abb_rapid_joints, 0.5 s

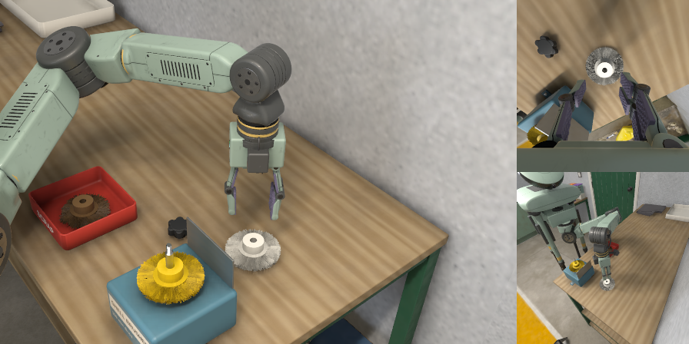R joints -53 107 73 107 68 101 -125, 670 -30 957, -1 0 -100, 92 -39 -1, 56. Torso joints 591. Base. Camera 312 -716 1610, 37 70 -60, 90 -44 4
MoveAbsJ [-52.9,107.1,73.1,106.6,68.1,100.8,-125.4], vmax, fine, tool0;
g_MoveTo 56.5;
Set_torso [590.9];
Set_base [0.0,0.0,0.0];

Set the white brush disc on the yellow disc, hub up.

MoveAbsJ [-53.6,104.2,77.8,109.8,72.5,96.4,-125.8], vmax, fine, tool0;
Set_torso [591.9];
Set_base [-0.2,0.0,0.0];
